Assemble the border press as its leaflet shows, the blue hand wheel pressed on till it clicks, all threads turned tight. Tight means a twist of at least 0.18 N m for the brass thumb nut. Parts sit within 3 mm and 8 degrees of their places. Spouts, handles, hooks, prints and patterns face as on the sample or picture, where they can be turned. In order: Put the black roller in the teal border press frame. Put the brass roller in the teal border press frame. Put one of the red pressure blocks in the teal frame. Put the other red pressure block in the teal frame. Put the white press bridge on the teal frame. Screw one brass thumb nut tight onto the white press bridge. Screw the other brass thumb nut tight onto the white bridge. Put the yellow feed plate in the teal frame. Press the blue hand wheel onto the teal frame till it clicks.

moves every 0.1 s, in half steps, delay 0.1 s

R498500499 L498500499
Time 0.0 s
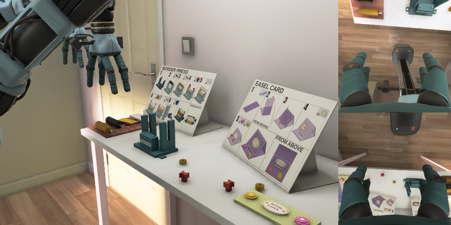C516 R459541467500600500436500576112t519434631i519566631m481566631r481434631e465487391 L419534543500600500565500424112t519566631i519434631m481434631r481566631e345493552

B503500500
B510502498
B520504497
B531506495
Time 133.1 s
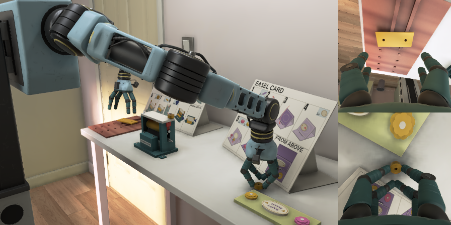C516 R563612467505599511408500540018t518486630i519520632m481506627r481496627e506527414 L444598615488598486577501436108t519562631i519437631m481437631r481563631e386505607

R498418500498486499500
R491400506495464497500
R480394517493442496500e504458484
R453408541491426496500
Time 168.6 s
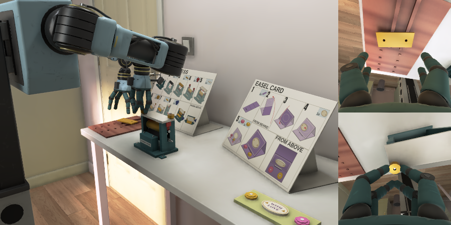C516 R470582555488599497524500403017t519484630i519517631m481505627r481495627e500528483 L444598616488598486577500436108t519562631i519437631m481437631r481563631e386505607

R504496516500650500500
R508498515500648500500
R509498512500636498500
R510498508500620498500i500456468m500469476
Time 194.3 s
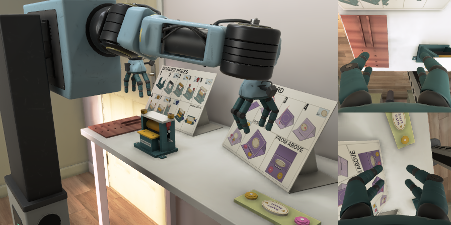C516 R561573467501600500404501473048t518468631i519532631m481532631r481468631e535514395 L468573591500600500560500420105t519561631i519440631m481439631r481561631e391499592

B527455500
B522463500
B516473500
B508485499
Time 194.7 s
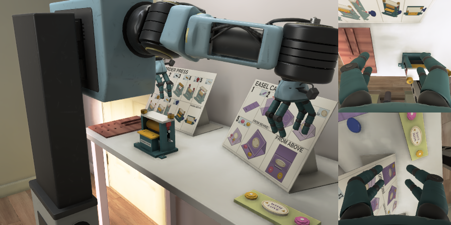C516 R582573458500600500404500473048t518468631i519532631m481532631r481468631e558514385 L489573582500600500560501420105t519561631i519440631m481439631r481561631e413499582

hold
hold
hold
hold
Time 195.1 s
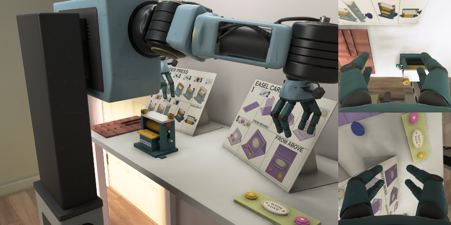C516 R581572457501600500404501473048t518468631i519532631m481532631r481468631e559514384 L489573581500600500559500420105t519561631i519440631m481439631r481561631e414499582

hold
hold
hold
hold
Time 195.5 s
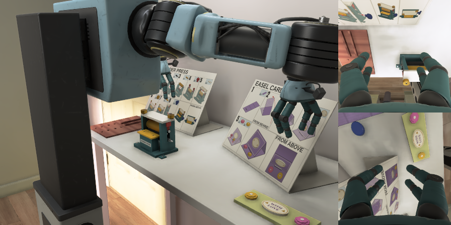C516 R582573457501600500404501473048t518468631i519532631m481532631r481468631e559514384 L490573581500600500559500420105t519561631i519440631m481439631r481561631e415499582

hold
hold
hold
hold
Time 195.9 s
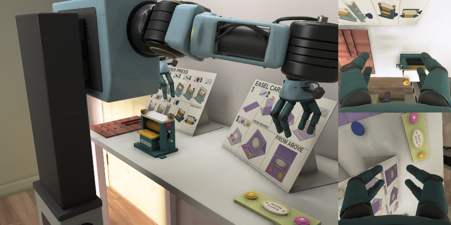C516 R582572458501600500404501473048t518468631i519532631m481532631r481468631e559514384 L489573581500600500559500420105t519561631i519440631m481439631r481561631e415499582

R502510485502512500500
R509520469501526498500
R522538447503546497500
R539550433505560495500
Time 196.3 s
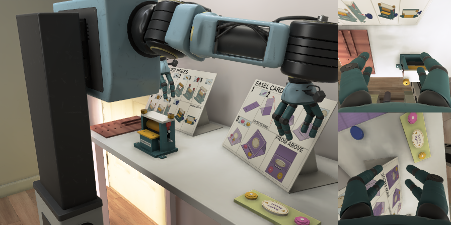C516 R583575455501600501402501481048t518468631i519532631m481532631r481468631e559514382 L490573581500600500559500420105t519561631i519440631m481439631r481561631e415499582

R565558430507576494500
R589558434509584494500
R610552452511590495500
R621544465511590495500
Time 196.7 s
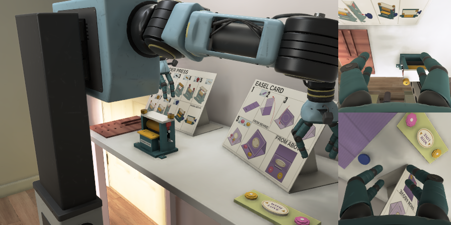C516 R597585443505600504405503531048t518468631i519532631m481532631r481468631e555513377 L490573581500600500559500420105t519561631i519440631m481439631r481561631e415499582

R624536477513588495500
R619532482511584495500
R598532488511570495500
R574534490507552496500
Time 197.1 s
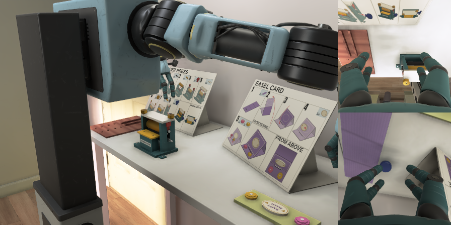C516 R615591440508599507427501568048t518468631i519532631m481532631r481468631e558517382 L490573581500600500559500420105t519561631i519440631m481439631r481561631e415499582

R544536495505530497500
R522534499
R508522500
hold
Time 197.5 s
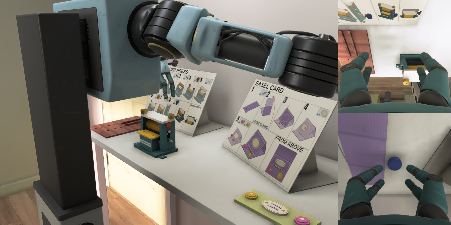C516 R623597439511599508440500580048t518468631i519532631m481532631r481468631e560521387 L490573581500600500559500420105t519561631i519440631m481439631r481561631e415499582

hold
R498500500
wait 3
R498512500
R498528500
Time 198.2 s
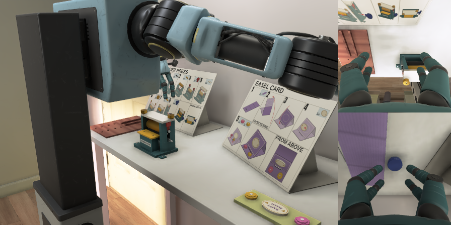C516 R623598439511599508440500580048t518468631i519532631m481532631r481468631e560522388 L490573581500600500559500420105t519561631i519440631m481439631r481561631e415499582

R498546500
R498552500
R498548500
R498540499
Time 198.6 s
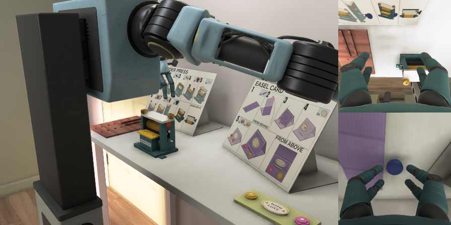C516 R623604440511599508440500580048t518468631i519532631m481532631r481468631e561524390 L490573581500600500559500420105t519561631i519440631m481439631r481561631e415499582

R498532499
R498524499
R496516501
R498506499
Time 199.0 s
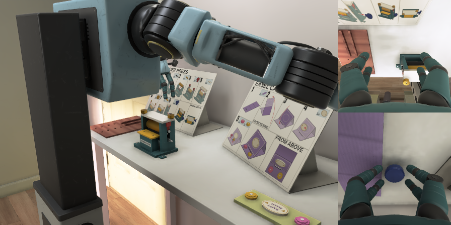C516 R623610440511599508440500580048t518468631i519532631m481532631r481468631e561527392 L490573581500600500559500420105t519561631i519440631m481439631r481561631e415499582

hold
hold
Rt500512500i500488500m500488500r500512500
hold
